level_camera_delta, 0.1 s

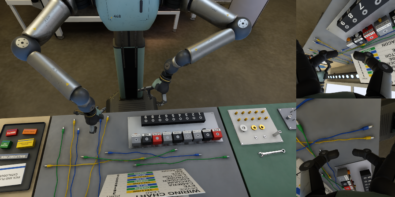R -240 932 446, 1 100 4, 11 -5 99, 27, tips 0 -23 129, 23 103 129, 0 22 130, -23 103 129. L 73 852 560, -33 88 -34, 72 0 -70, 32, tips 0 26 129, 23 -101 130, 0 -24 131, -23 -103 129. Base. Camera 1049, 4 83 56, 100 -5 0

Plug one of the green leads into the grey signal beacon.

R482504453500498500500t500500500i500500500m500500500r500500500 L500500500500500500499t500500500i500499499m500500500r500500500 B500500500
